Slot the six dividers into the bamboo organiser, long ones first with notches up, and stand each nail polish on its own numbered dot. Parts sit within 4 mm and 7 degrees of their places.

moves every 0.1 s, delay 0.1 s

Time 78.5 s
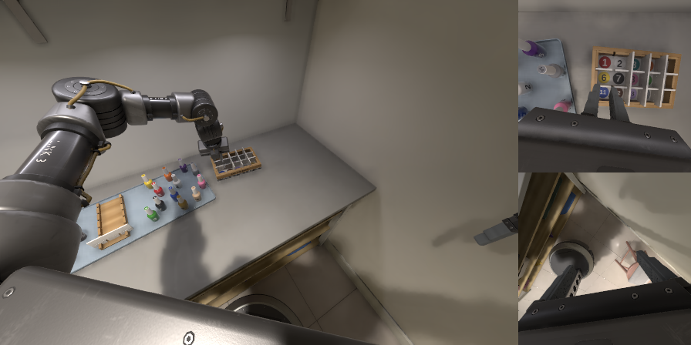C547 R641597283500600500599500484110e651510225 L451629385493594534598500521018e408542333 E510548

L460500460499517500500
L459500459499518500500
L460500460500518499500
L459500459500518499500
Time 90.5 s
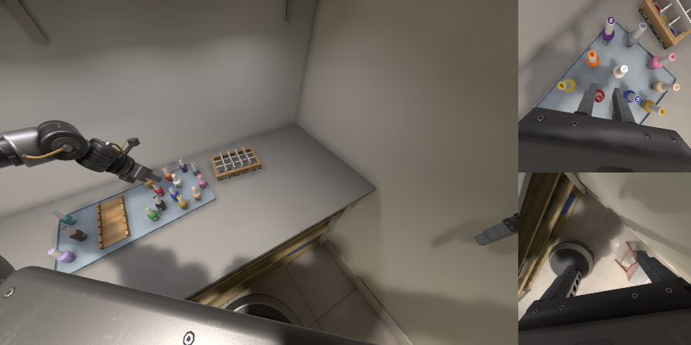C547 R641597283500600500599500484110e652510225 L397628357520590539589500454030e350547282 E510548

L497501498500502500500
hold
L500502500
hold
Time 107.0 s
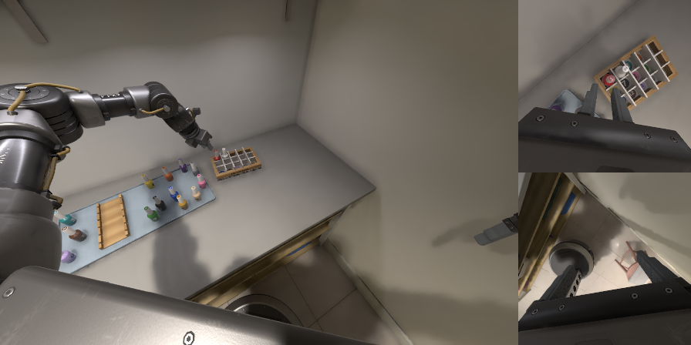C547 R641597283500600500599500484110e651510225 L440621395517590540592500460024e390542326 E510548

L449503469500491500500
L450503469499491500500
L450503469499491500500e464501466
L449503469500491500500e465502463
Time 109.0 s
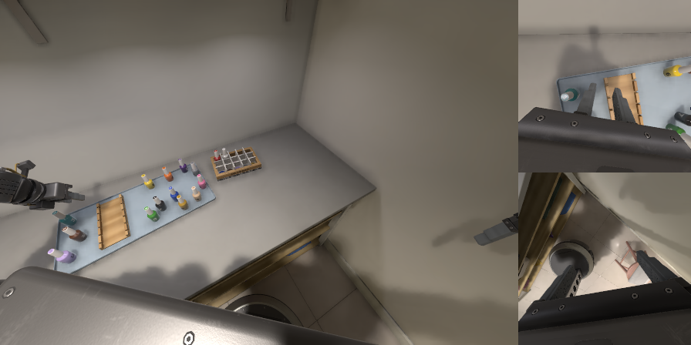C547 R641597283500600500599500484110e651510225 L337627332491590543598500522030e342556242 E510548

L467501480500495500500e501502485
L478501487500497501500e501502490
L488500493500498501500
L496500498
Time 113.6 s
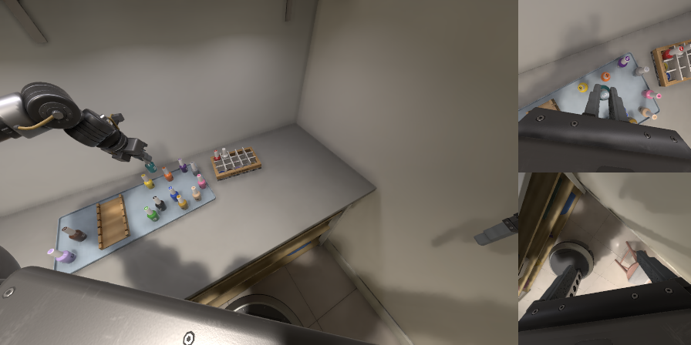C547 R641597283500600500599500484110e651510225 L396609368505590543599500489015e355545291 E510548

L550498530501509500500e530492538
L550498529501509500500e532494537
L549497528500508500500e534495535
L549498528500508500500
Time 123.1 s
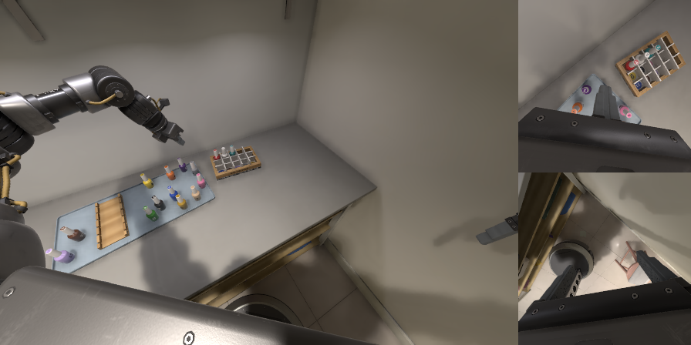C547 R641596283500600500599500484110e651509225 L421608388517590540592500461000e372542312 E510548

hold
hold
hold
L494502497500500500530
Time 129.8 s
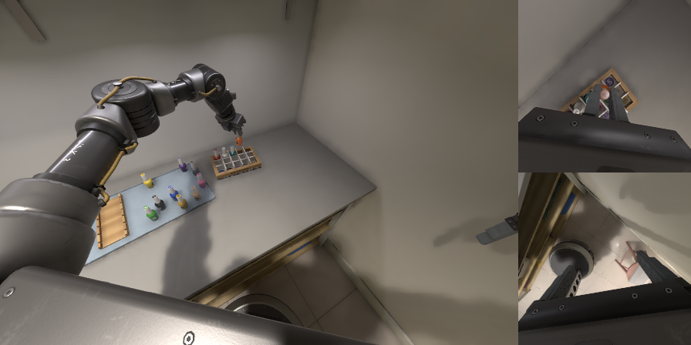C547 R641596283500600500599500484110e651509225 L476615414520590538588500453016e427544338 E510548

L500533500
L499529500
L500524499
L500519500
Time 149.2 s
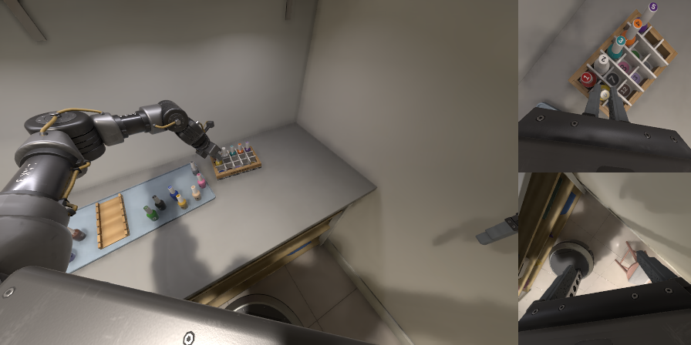C547 R641596283500600500599500484110e651510225 L453633394526590536580500440016e393556327 E510548

L500501500500500500500
L500498500
L500491499
L500483499
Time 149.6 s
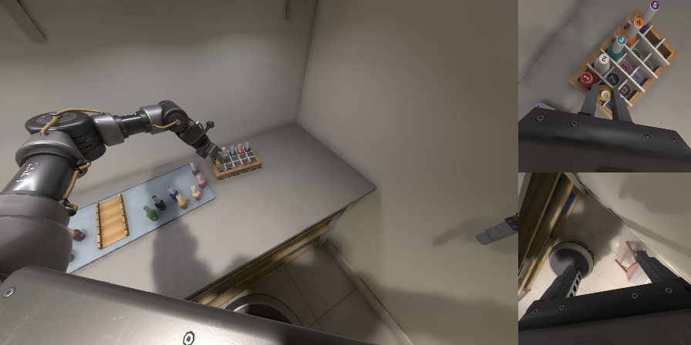C547 R641596283500600500599500484110e651510225 L453633394526590535580500440024e393556327 E510548

L497473497
L493467492500500500507
L482470480500501500500
L472478469500502500500
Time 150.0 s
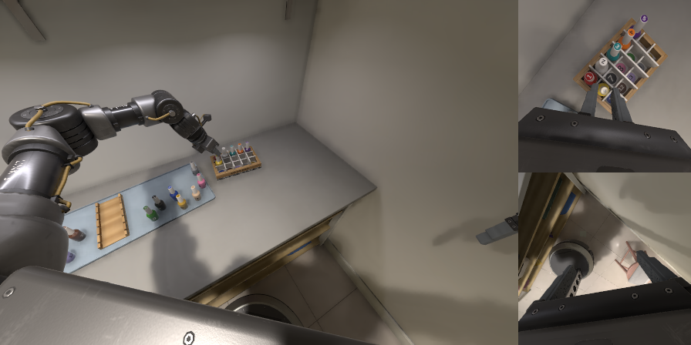C547 R641596283500600500599500484110e651510225 L452623392526590536580500441024e390551326 E510548

L465490463500502500500
L463500460499502500500
L462507459499502500500
L463509460499503500500
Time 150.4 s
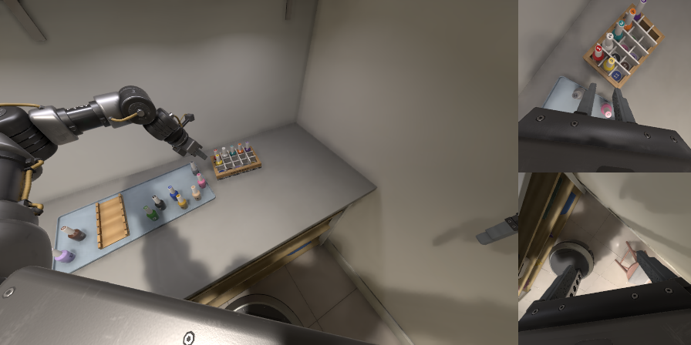C547 R641596283500600500599500484110e651510225 L439618378527590535579500439031e374549315 E510548

L464509460500503500500
L463509460500502500500
L463508460500502500500
L463509460499502500500
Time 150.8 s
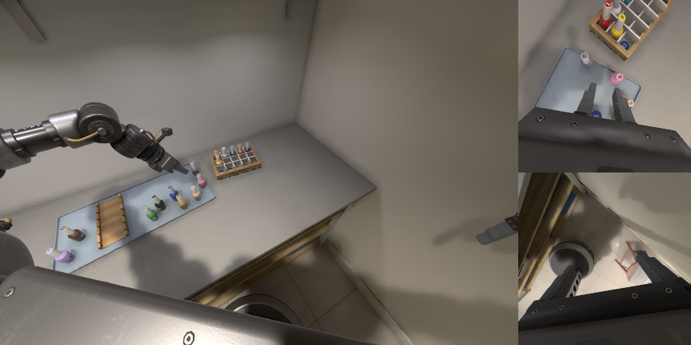C547 R641596283500600500599500484110e651510225 L423622361528590534577501436031e359551297 E510548

L465508461499502500500
L467508464499502500500
L474506471500502500500
L481505479
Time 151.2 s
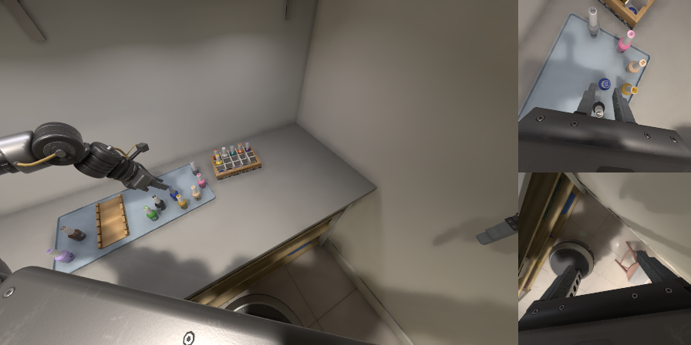C547 R641596283500600500599500484110e651510225 L409625345529590533575500434031e348551278 E510548

L490503488
L495502495
L498501498
L499502500
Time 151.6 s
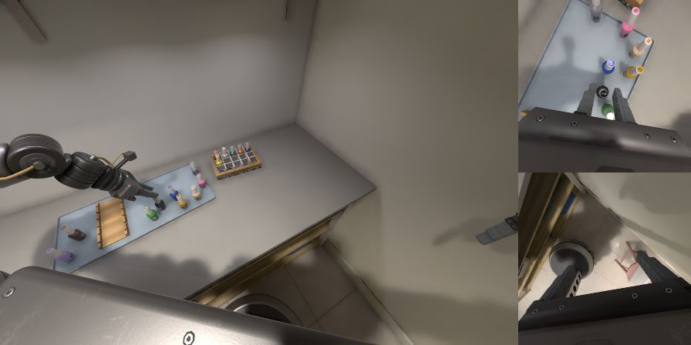C547 R641596283500600500599500484110e651510225 L403626339529590533574501433031e346551270 E510548

hold
L500501500
hold
hold
hold
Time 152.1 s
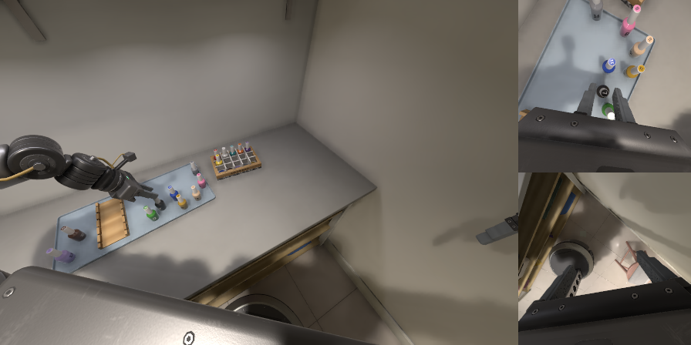C547 R641596283500600500599500484110e651510225 L403627339529590533574500433031e346551269 E510548

L501505499
L501511498
L501516499
L500517500
L500513500
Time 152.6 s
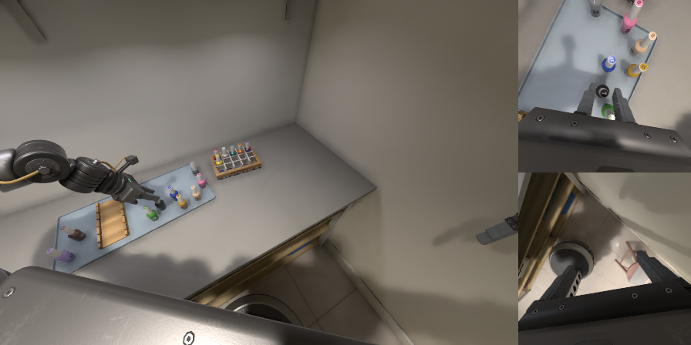C547 R641596283500600500599500484110e651510225 L403630339529590533574500433031e346552270 E510548

L500508499
L500504499
hold
hold
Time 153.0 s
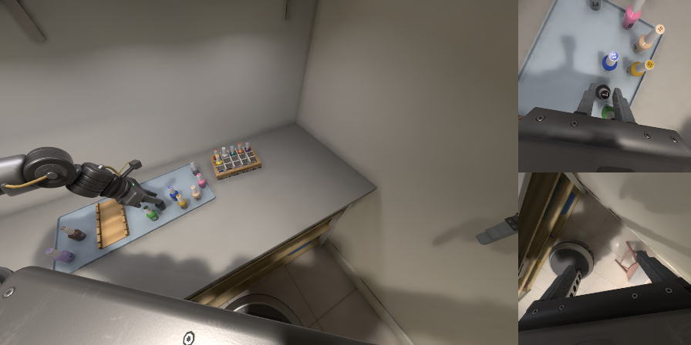C547 R641596283500600500599500484110e651510225 L404635338529590533574500433031e346552271 E510548

L500499500500501500469
hold
L500500500500500500500
hold
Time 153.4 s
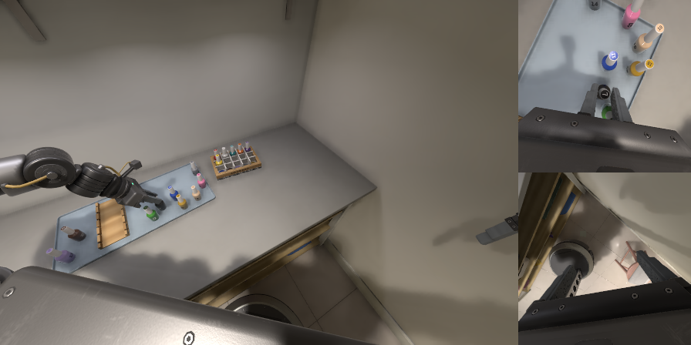C547 R641596283500600500599500484110e651510225 L404635338529590532574500432017e346552271 E510548

L500499500
L500491500
L500481500
L500466500
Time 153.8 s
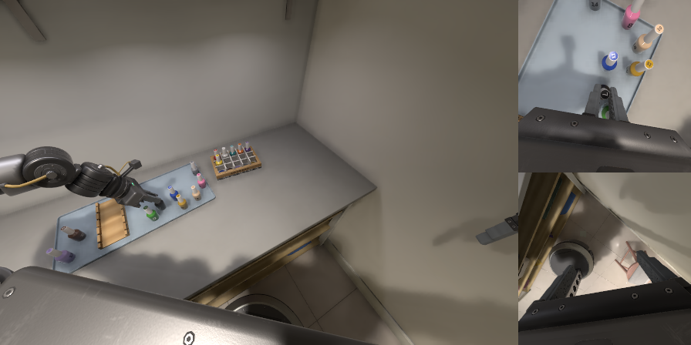C547 R641596283500600500599500484110e651510225 L404634338529590533574500433015e346552270 E510548

L502454502
L510450510
L520454520500499500500
Re500500500 L530466530e516489543
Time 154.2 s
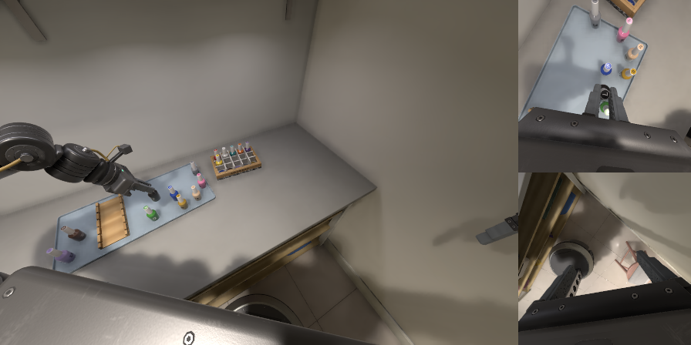C547 R641596283500600500599500484110e651510225 L405617340529590533574500433015e346550271 E510548

L536479537499498500500
L539488540
L541495540500498500500
L541497540501498500500
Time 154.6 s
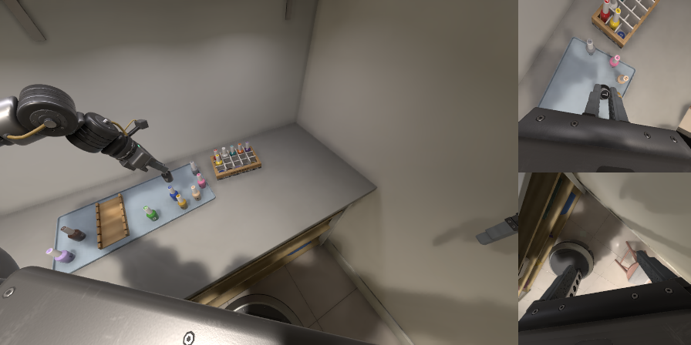C547 R641596283500600500599500484110e651510225 L418607354529590532575500434015e354545290 E510548

L540498540501498500500
L540497541501498500500
L541497540500498500500e539494539
L541498540500498500500e543493537
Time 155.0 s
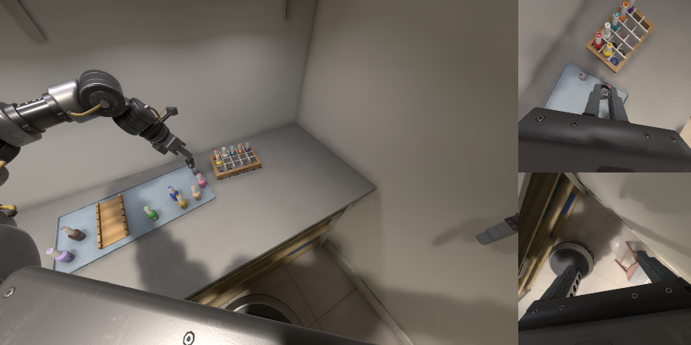C547 R641596283501600500599500484110e651510225 L435606371528590534577500436015e369544310 E510548

L540499540501498500500e545496534
L539503540501498500500e545498530
L536507537501498500500
L529510530501498500500
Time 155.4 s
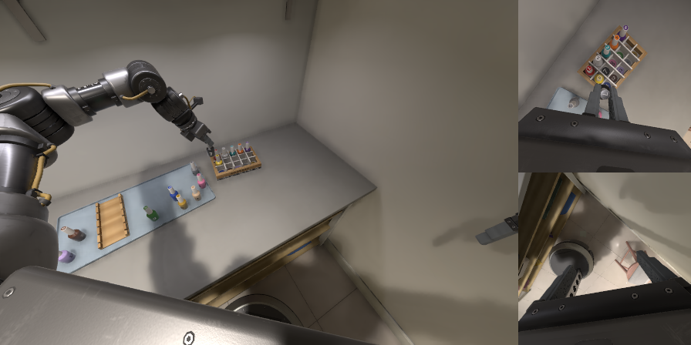C547 R641596283500600500599500484110e651510225 L452606387527590534579500439015e388542324 E510548

L520511520
L510509511
L504505505
L500503501
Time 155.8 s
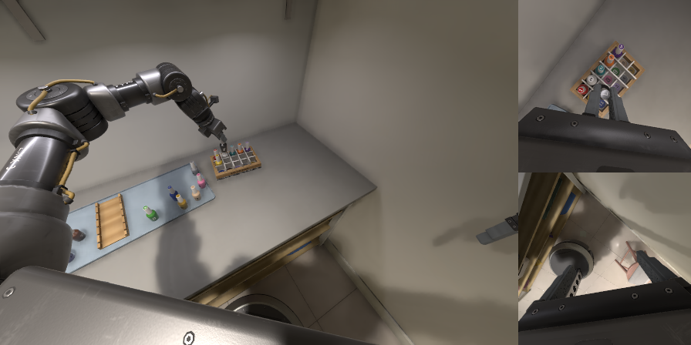C547 R641596283500600500599500484110e651510225 L461609397526590535580500440015e400544330 E510548

hold
L499501500
L500501500
hold
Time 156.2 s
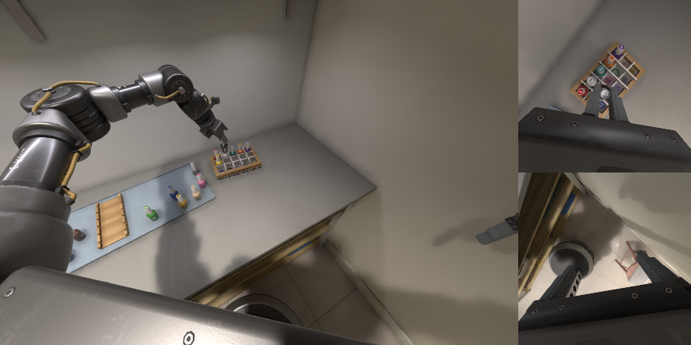C547 R641596283500600500599500484110e651510225 L462611397526590535580500440015e400544331 E510548

hold
hold
L500507500
L500515500
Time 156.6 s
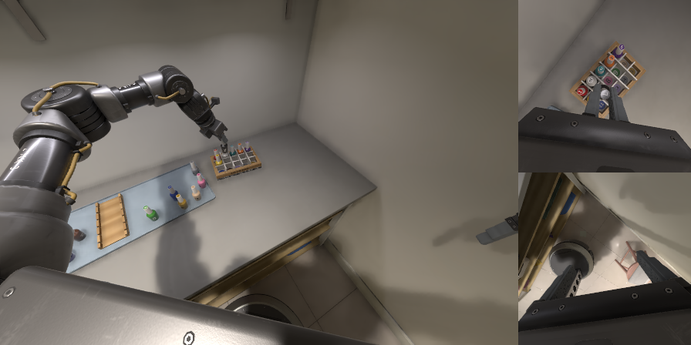C547 R641596283500600500599500484110e651510225 L462611397526590535580500440015e400544331 E510548

L500526499
L500533499
L501534499
L500530500
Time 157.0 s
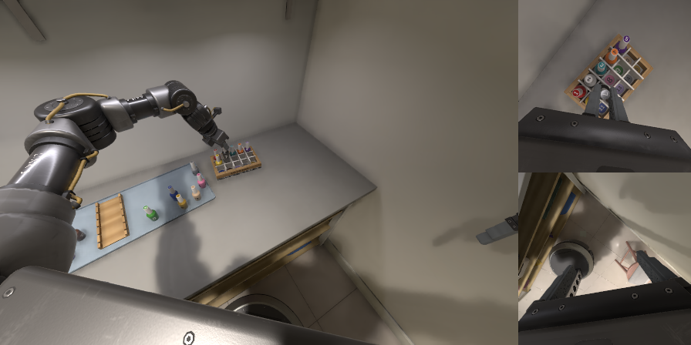C547 R641596283500600500599500484110e651510225 L462623397526590535580500440015e400550331 E510548

L500524500
L500519499
L500512499
L500506500
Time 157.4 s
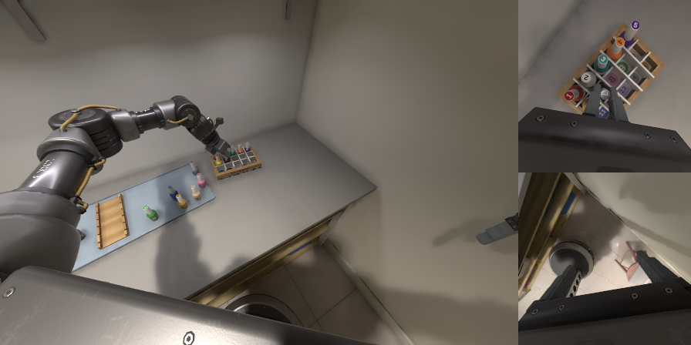C547 R641596283500600500599500484110e651510225 L462632397526590535580500440015e401556331 E510548

L500502500
hold
hold
L500502500499500500510
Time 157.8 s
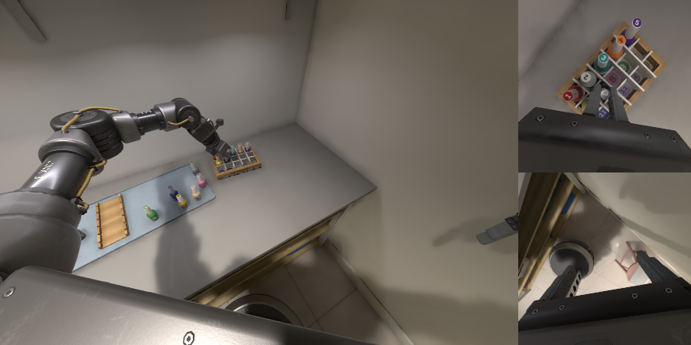C547 R641596283500600500599500484110e651510225 L462633397526590536580500440015e401557331 E510548

L500502500499500500509
L500502500500500500500
L500500500
L500498500
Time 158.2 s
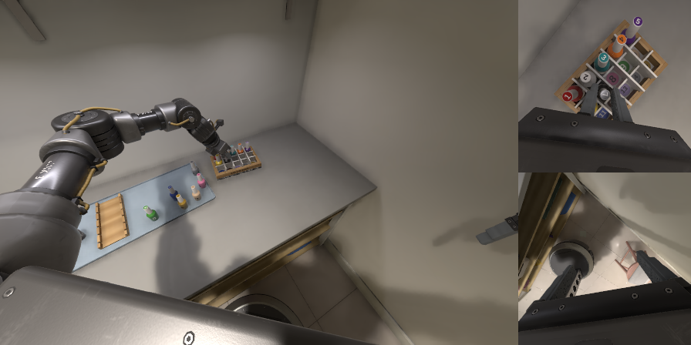C547 R641596283500600500599500484110e651510225 L462633397526590535580500440024e401557331 E510548

L500491500
L499484499
L496477495
L492475489500502500506
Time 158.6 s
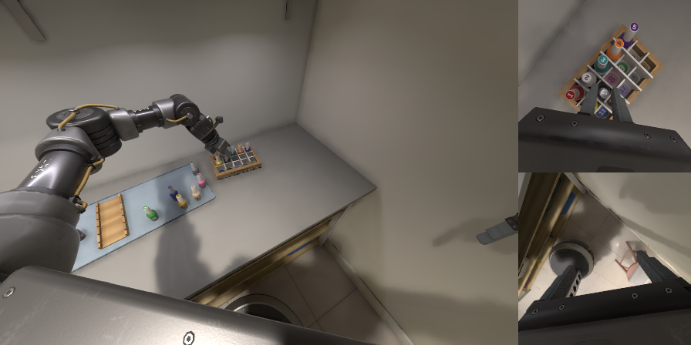C547 R641596283500600500599500484110e651510225 L462630397526590535580500440024e401556331 E510548

L482480478500504500500
L473490467500506500500
L468499461499508500500
L467505459499509500500
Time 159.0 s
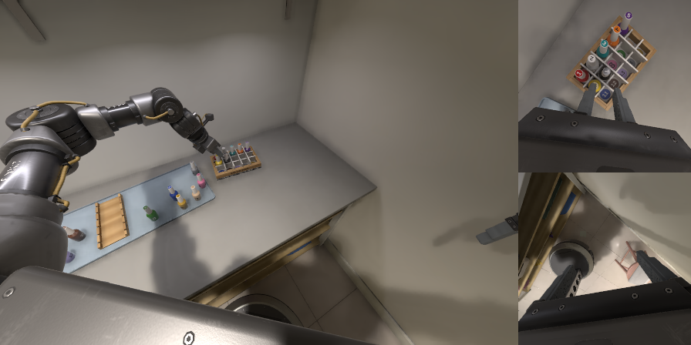C547 R641596283500600500599500484110e651510225 L454622387528590534576501435030e390552326 E510548

L469508461499508500500
L471509463500507500500
L477507471500506499500
L484505480499504499500e482499483
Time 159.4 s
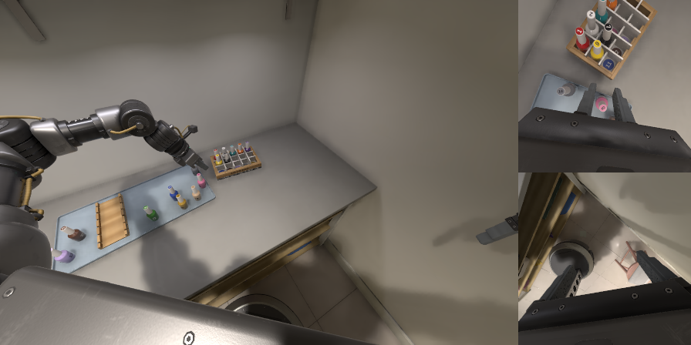C547 R641596283500600500599500484110e651510225 L441625371532590531569501427030e373553314 E510548

L491503489499502500500
L496502495
L499502498
hold
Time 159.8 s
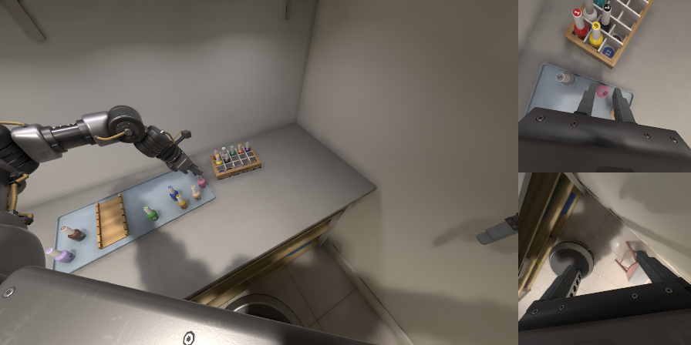C547 R641596283500600500599500484110e651510225 L438626367533590529567500425030e368553309 E510548

L500501500
L499501500
hold
hold
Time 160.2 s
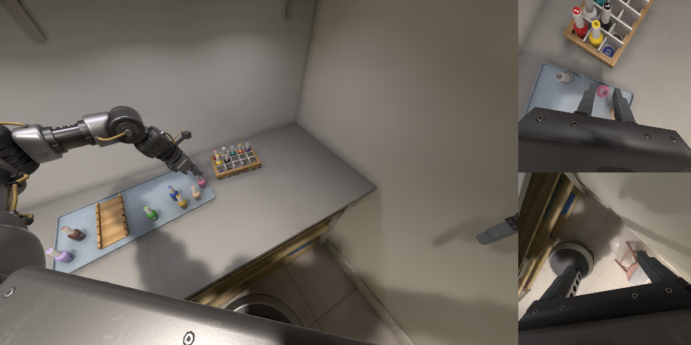C547 R641596283500600500599500484110e651510225 L438627367533590529567500425030e368553309 E510548

hold
L501505499
L501511498
L500516498
L500517499
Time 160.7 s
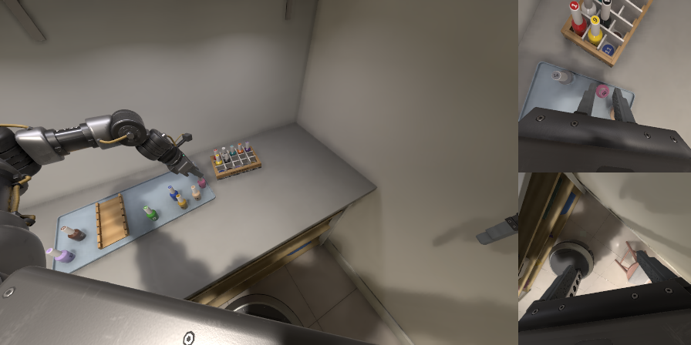C547 R641596283500600500599500484110e651510225 L438630366533590529567500425030e368554309 E510548

L500514500
L500508500
L500503500
hold
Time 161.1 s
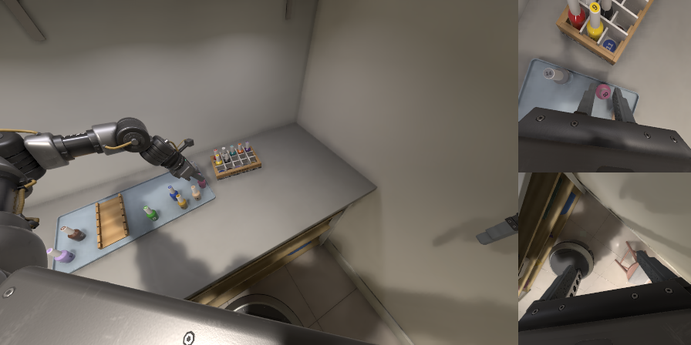C547 R641596283500600500599500484110e651510225 L438635366533590529567500425030e369557309 E510548

hold
L500500500500500500470
hold
hold
hold
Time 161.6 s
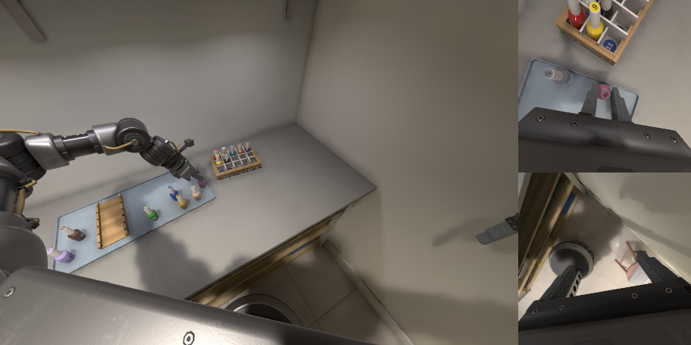C547 R641596283500600500599500484110e651510225 L438635366533590529567500425017e369557309 E510548

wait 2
L500498500
L500491500
L500480500
L501465501
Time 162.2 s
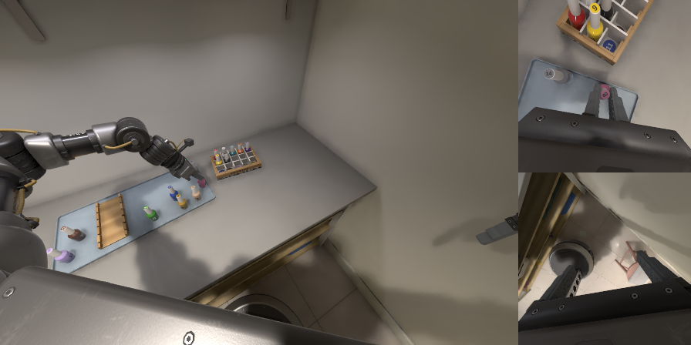C547 R641596283500600500599500484110e651510225 L438634366533590529567500425015e369557309 E510548

L504455504
L513452513500498500500
L522457522500496500500e522477521
L531467532500495500500e534480529
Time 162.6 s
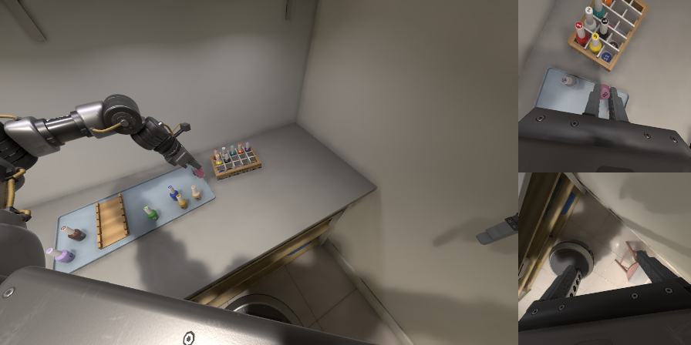C547 R641596283500600500599500484110e651510225 L439619367533590529567500426015e370549311 E510548

L535477537500494500500e540485531
L538486540500493500500e545489531
L538490541501492500500
L538497540501492500500
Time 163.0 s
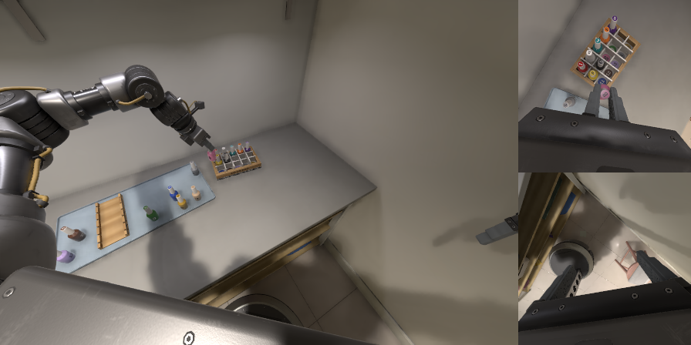C547 R641596283500600500599500484110e651510225 L454606383530590531573499432015e385543323 E510548

L536504538501493500500
L528510530501495501500
L519513520501497501500
L509510511501498500500
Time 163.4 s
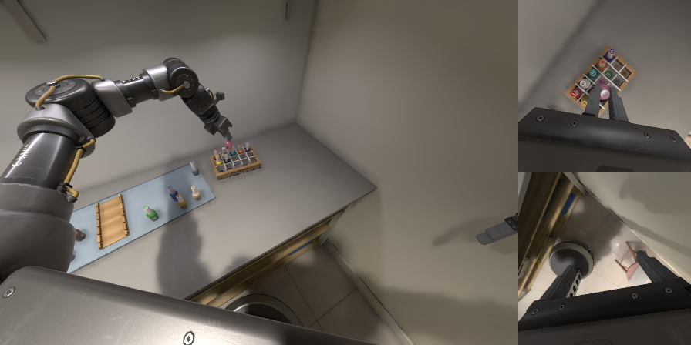C547 R641596283500600500599500484110e651510225 L468607398527590534579500439015e405542333 E510548

L504506505
L500503501
L500503500
hold
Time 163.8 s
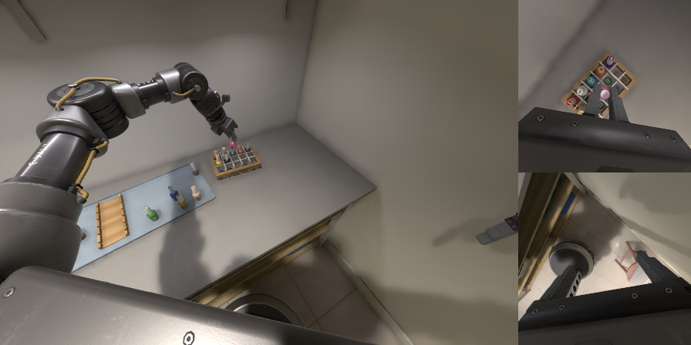C547 R641596283500600500599500484110e651510225 L471610401526590536580500441015e410544334 E510548

hold
hold
hold
hold
L500507499
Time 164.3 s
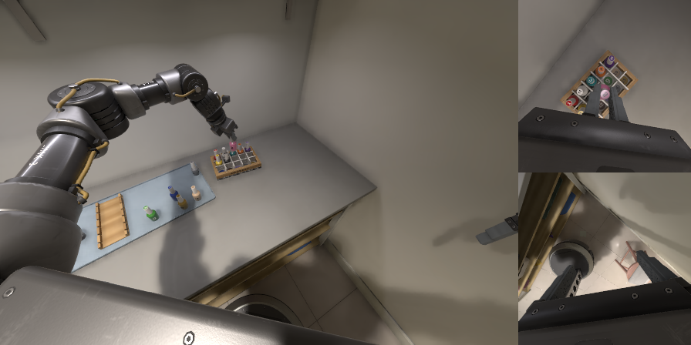C547 R641596283500600500599500484110e651510225 L471611401526590536580500441015e410544334 E510548

L500516499
L500527499
L499533499
L500534499
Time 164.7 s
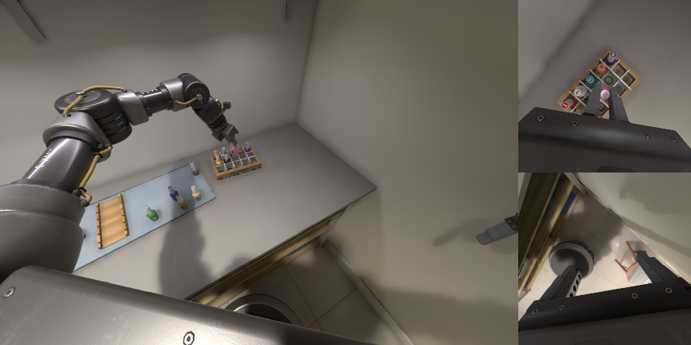C547 R641596283500600500599500484110e651510225 L471619401526590536580500441015e409548334 E510548

L500530500
L500524500
L500519499
L500512499
